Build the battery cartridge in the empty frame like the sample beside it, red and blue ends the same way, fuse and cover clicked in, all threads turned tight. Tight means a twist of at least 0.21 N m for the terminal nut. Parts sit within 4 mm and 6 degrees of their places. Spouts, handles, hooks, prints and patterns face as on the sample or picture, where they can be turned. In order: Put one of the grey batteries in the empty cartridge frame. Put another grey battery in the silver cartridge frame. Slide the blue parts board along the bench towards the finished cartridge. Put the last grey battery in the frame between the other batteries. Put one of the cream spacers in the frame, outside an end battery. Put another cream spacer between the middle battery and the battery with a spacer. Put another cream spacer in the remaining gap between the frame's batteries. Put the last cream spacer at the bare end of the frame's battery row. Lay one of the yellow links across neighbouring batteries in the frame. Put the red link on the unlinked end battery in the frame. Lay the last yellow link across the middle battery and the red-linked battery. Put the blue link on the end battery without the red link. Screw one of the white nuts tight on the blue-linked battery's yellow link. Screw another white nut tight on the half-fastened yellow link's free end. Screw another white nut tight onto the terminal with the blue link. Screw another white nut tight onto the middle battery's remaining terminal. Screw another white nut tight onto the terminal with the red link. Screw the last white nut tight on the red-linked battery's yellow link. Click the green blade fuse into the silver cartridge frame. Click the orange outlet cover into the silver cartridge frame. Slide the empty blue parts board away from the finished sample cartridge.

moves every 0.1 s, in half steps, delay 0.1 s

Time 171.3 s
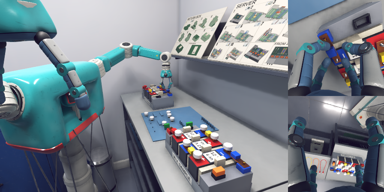C519 R461516301499600500528500596126t500427623i572500623m500572623r428500623e398495292 L535583534499600498423498436034t500524623i524500623m500476623r476500623e468515556

L464500462500424500500
L463502461500422500500
L463504461500420500500
L463508461500420500500
L463512461498420501500
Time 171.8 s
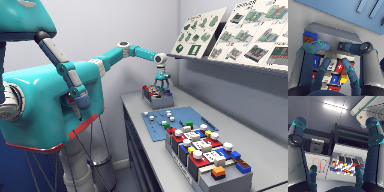C519 R461516301499600500528500596126t500427623i572500623m500572623r428500623e398495292 L525584524500600499482499402035t500524623i524500623m500476623r476500623e464514558

L461514462498420501500
L461516462501420502500
L463520461501420502500e503496497
L464524459500422500500e506494495
L463526461500422500500
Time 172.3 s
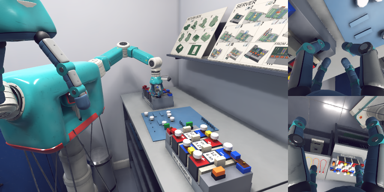C519 R461516301499600500528500596126t500427623i572500623m500572623r428500623e398495292 L515589514500600499553500415035t500524623i524500623m500476623r476500623e463514558

L460526460500420500500
L460526460500420500500
L463526461500420500500
L463528461500420500500
L463528461500422500500
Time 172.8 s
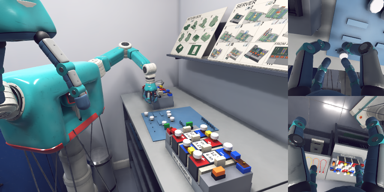C519 R461516301499600500528500596126t500427623i572500623m500572623r428500623e398495292 L505597503500600500596500471035t500524623i524500623m500476623r476500623e466514557

L464526462499424498500
L468522467499432498500
L473520473500444500500e523504487
L482520481498460501500e520504486
L488518489500476500500
